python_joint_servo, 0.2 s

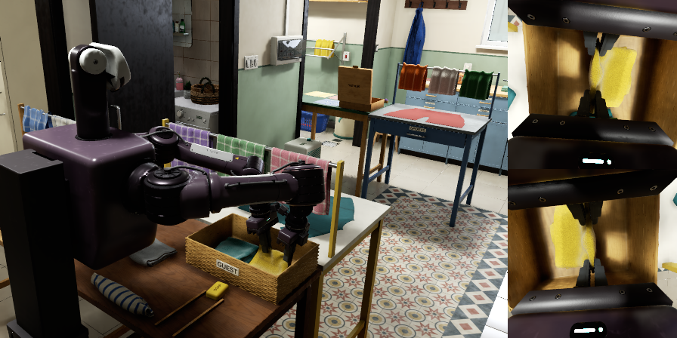R joints 93 40 -113 78 -59 12 40, 573 -220 80, 7 19 -98, 100 0 7, 7. L joints 87 -17 -115 39 -61 18 62, 573 -134 80, 6 -19 -98, -100 0 -6, 8. Torso joints 755. Base. Camera -511 -892 839, 75 57 -34, 61 -79 3
right.servo_j([1.615, 0.701, -1.970, 1.370, -1.033, 0.204, 0.703])
right.gripper.move(0.007)
left.servo_j([1.521, -0.300, -1.999, 0.673, -1.057, 0.321, 1.086])
left.gripper.move(0.008)
torso.move(0.755)
base.move(0.000, 0.000, 0.000)

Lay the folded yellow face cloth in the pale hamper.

right.servo_j([1.605, 0.705, -1.970, 1.369, -1.011, 0.189, 0.698])
right.gripper.move(0.005)
left.servo_j([1.512, -0.300, -2.005, 0.672, -1.042, 0.300, 1.087])
left.gripper.move(0.006)
